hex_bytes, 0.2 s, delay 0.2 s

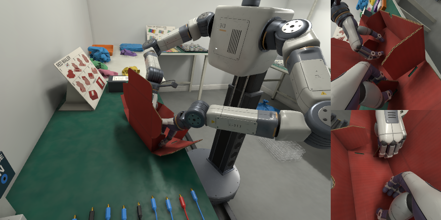R -39 474 662, 0 100 0, -19 0 -98, 37, tips 15 22 124, 21 74 125, 4 74 125, -12 75 122, -28 77 109. L 7 468 512, -37 90 -22, 52 1 -86, 0, tips 16 -40 123, 21 -54 125, 5 -51 124, -12 -50 121, -26 -49 108. Base. Camera 496, 3 52 85, 100 -6 0

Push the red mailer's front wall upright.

9D76EC6AF6818466F48B5800800800800800800800800800800800800800800800800800800800800800FFF80080080080180D7F97FB7FA80E800800800800800800800800800
